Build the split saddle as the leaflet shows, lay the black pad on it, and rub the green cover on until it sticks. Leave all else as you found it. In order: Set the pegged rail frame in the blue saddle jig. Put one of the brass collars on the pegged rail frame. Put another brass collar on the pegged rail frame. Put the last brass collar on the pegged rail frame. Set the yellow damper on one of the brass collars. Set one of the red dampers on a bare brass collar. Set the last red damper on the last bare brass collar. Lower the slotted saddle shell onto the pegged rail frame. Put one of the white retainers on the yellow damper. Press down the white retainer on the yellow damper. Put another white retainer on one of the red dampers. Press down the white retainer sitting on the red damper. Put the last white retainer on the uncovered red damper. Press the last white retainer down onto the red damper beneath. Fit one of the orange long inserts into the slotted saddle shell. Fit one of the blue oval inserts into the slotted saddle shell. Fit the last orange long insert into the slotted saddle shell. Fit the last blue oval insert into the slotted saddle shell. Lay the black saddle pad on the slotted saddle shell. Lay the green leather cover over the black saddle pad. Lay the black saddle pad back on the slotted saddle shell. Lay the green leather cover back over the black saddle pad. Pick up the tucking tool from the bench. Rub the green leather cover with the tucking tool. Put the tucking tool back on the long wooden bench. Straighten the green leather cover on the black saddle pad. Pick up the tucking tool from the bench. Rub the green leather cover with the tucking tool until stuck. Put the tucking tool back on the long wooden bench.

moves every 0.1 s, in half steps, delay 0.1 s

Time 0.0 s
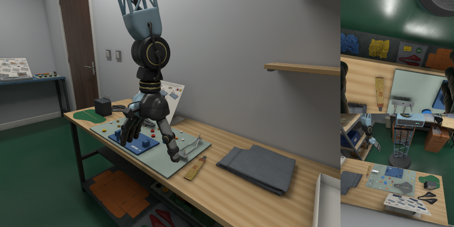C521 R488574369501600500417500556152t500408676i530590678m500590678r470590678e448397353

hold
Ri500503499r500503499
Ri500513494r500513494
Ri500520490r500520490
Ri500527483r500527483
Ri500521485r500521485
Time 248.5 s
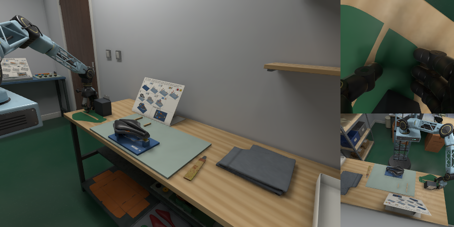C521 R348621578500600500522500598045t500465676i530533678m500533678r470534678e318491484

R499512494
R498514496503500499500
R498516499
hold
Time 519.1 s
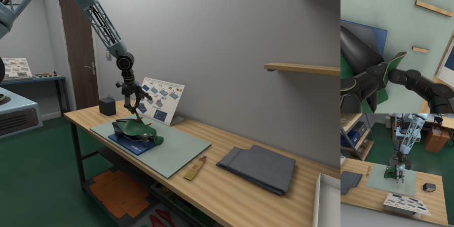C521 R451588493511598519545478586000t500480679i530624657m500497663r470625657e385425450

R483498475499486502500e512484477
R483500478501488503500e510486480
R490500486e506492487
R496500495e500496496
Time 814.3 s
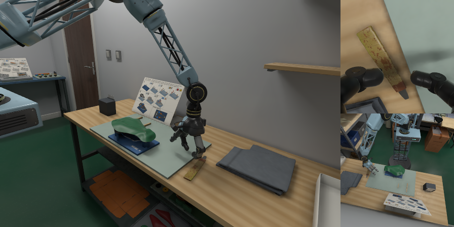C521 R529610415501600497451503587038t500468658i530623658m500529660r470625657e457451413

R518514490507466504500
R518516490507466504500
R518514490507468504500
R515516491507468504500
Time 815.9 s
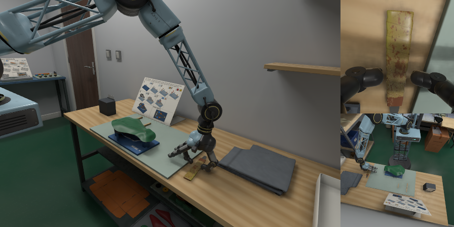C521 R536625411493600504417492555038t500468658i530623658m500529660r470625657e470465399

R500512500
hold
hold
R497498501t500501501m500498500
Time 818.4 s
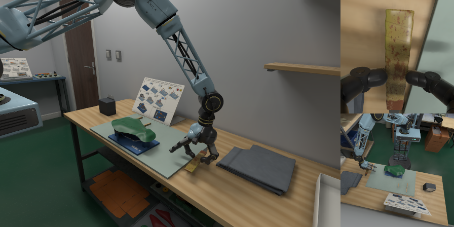C521 R536615411493600505417492555025t500474658i530620661m500522661r470614665e466457399

Ri500503497r500509493
Ri500503497r500508493
Ri500503497r500503497
hold
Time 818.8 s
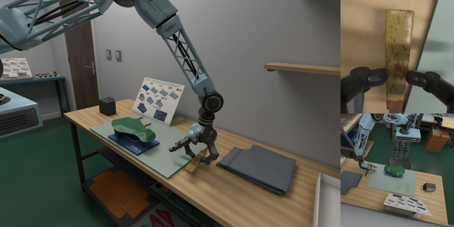C521 R536615411493600505417492555025t500474659i530618663m500522661r470620661e466457399

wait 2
R490472508
R476444516498502499500
R452432531498504499500
R433438545498504499500
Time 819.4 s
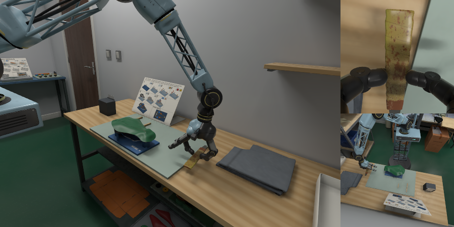C521 R532607414494600504417493555025t500474659i530618663m500522661r470620661e460449401

R424450553498504499500
R415458555498504499500
R411466557498504499500e438450539
R411470557e437456543
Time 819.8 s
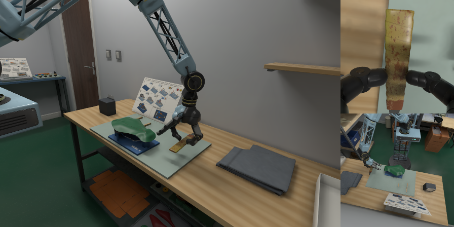C521 R515597425496600504419495558025t500474659i530618663m500522661r470620661e447435408

R412474560497502501500e439460540
R411478557497504501500e441464536
R410482559498504499500e440468535
R409484561498504499500e439470537
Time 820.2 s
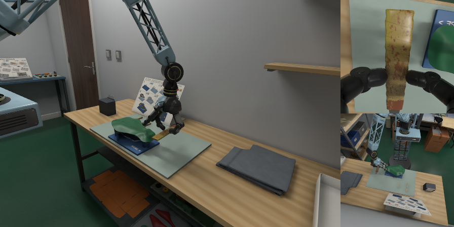C521 R496592438497600502420496560025t500474659i530618663m500522661r470620661e433427416

R409486561498504499500e439474537
R409488558e441478536
R410492559497504501500
R410494559498504499500
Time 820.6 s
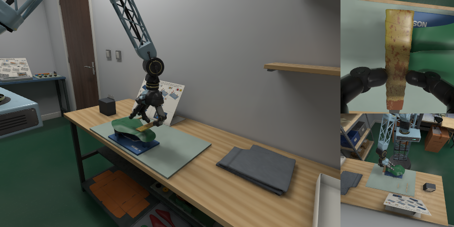C521 R477589451498600502422498563025t500474659i530618663m500522661r470620661e420422425

R409498561498504499500
R409500558
R411506557498502499500
R421510554498504499500e445502541
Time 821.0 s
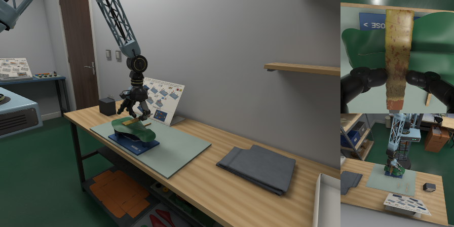C521 R457589464499600500424499565025t500474659i530618663m500522661r470620661e408420432

R437518543e462508537
R457524527
R480528513
R493528503
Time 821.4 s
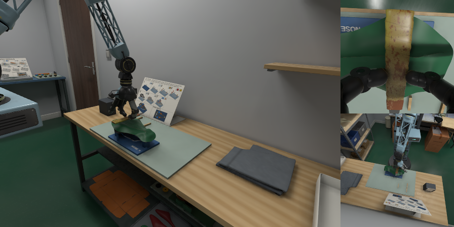C521 R445594472500600500425500566025t500474659i530618663m500522661r470620661e403423439

R500524500
R501520498
R500512500
Ri500504497
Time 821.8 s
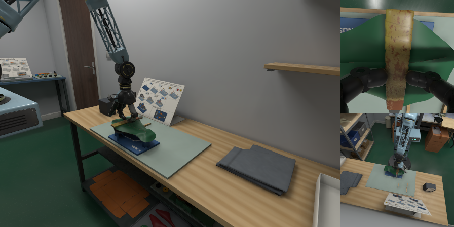C521 R445598472500600500425500566025t500474658i530618663m500523660r470620661e405425441

hold
hold
R486508510498500496500i500503497
R473508523494500494500i500503497
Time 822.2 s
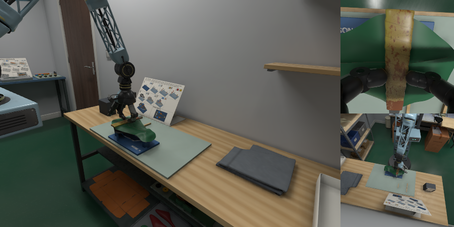C521 R445598473500600500425500566026t500474658i530621660m500522659r470620661e403425442

R457510534491500492500i500504496e437512547
R451512540490500489500e437516547
R456514536492500490500e449514539
R467512526494500494500e465514530
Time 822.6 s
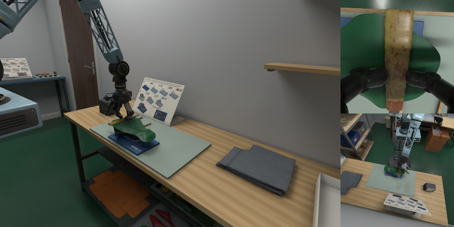C521 R437599480507600494425509566026t500473658i530625656m500522659r470620661e391427450

R491508506498498499500
R516504486502498504500
R533500474506500506500
R540498466507500507500
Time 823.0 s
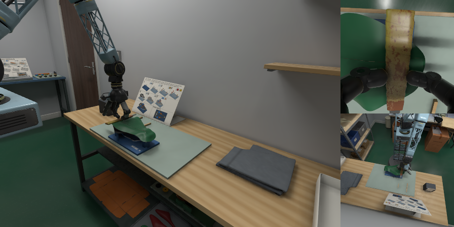C521 R436599480507600494425509566026t500475657i530625656m500524660r470620661e394426449

R540500464508500510500
R542502460509500513500
R548504457510500514500e580500444
R551508454510500514500e578504445
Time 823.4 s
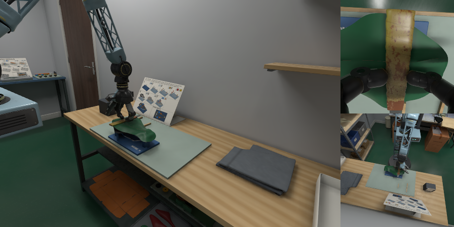C521 R444598473500600500425500566026t500474658i530626656m500523660r470620661e409425437

R552512452511500512500e580508444
R558516447510500511500
R560516443506500509500
R558514447504502505500
